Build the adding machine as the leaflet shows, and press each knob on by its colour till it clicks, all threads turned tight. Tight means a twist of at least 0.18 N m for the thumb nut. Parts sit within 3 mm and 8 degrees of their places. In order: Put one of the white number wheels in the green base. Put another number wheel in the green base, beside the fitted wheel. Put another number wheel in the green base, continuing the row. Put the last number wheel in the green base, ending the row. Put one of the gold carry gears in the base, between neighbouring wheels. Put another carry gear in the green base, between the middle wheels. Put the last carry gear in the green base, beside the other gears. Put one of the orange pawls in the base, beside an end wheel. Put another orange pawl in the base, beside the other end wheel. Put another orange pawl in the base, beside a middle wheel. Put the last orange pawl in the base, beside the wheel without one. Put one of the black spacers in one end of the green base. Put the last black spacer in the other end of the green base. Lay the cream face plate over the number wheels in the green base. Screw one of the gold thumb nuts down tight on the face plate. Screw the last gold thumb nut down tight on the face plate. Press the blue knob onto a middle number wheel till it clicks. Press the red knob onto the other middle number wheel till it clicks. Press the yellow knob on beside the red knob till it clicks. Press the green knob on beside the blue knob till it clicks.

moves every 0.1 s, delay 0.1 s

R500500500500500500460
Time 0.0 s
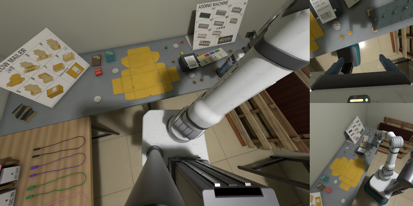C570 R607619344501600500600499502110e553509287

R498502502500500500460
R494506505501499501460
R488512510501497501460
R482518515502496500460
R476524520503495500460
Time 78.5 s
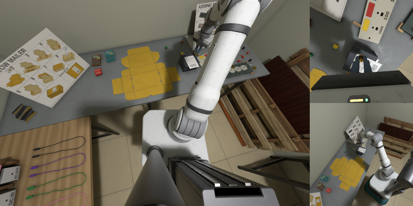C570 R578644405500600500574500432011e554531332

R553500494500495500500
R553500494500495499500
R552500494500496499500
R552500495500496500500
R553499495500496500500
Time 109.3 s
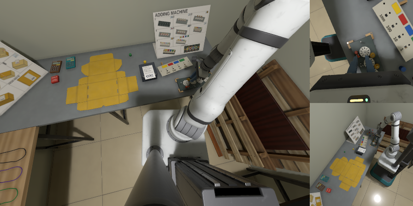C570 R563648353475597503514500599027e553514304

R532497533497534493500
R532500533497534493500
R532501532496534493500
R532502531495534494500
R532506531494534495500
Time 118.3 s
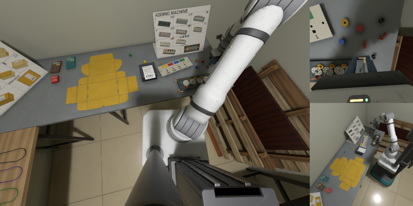C570 R606655390500600500597500525029e570533327

R503523511
R501517504501501499500
R501511500
R500505499
hold
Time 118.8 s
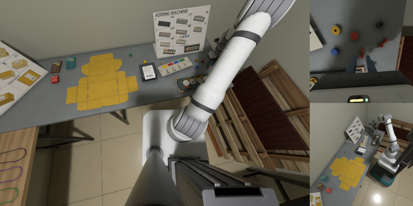C570 R608665394501600500598499520029e573542335

hold
R500500500
hold
hold
hold
R501506500500500501493
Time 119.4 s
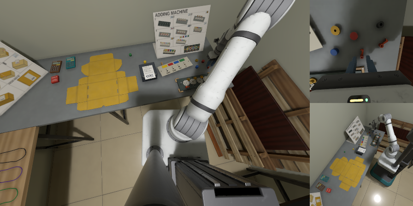C570 R608665394501600500598499520029e573542335

R502512499
R501513499
R500510500
R500506500
hold
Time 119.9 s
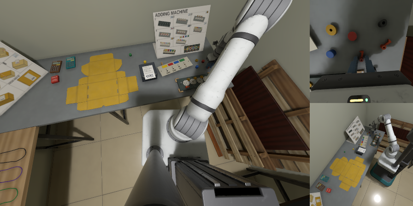C570 R608670394500600500598500520022e575545337

hold
R500499500500500500478
R500500500
hold
hold
hold
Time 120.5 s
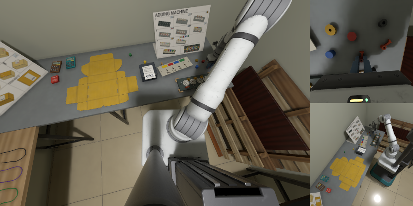C570 R608670394500600500598500520012e575545337

hold
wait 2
R500493500
R500484499
R498471497500502500500
R495463492500507500500
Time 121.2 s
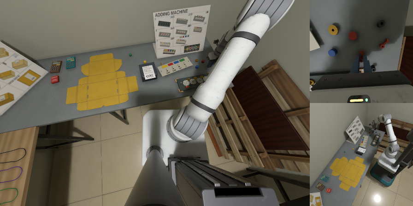C570 R608664393500600500598500519011e573541334

R488464480500518500500
R481471467499529500500
R477482459499535500500
R475493458499537500500
R475499458499538500500
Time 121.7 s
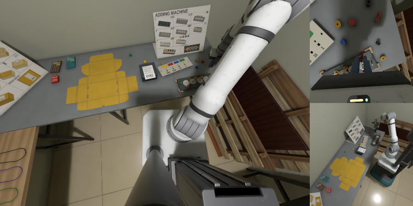C570 R599651378500600500597500474011e566528322

R475500458499537500500
R476501459500536500500
R477503461500534500500
R481506468499529501500
R485509476499522501500
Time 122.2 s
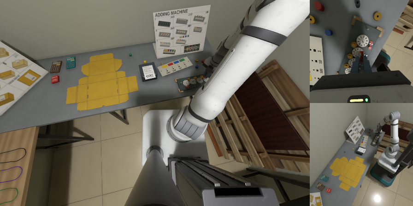C570 R586652357500600500560500420011e559518310

R492510485500513500500
R496509493500506500500
R499505498
R500502500
hold
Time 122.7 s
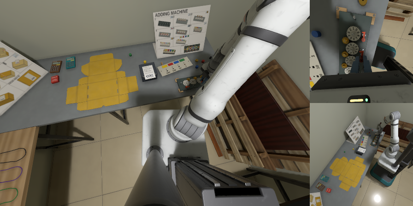C570 R583656351500600500544500410011e558518309

hold
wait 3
R500507501
R500513501
R501515501
R500513500
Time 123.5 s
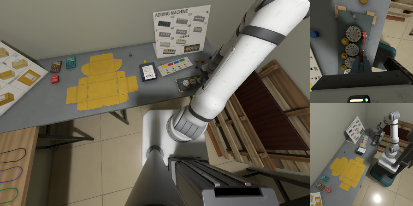C570 R583660351499600500545500411011e560519311

R500509500
R500506500
R500504500
R500504500
hold
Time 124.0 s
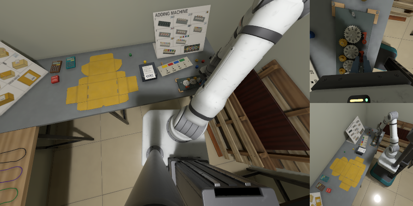C570 R583664352500600500545500411011e562522315

hold
hold
R500502500
R500505500
R500506500
R500504500
